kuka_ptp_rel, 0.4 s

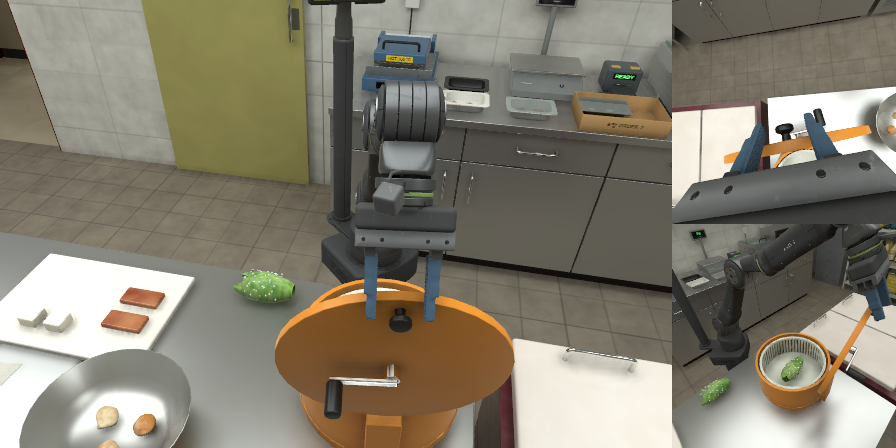R joints 35 40 17 0 91 0, 607 -413 511, 43 -31 -85, -58 -81 0, 56. Camera 924 -699 951, -68 42 -60, 53 85 0

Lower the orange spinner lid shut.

PTP_REL {A1 -0.03, A2 -0.33, A3 -0.37, A4 0.05, A5 9.46, A6 0.06}
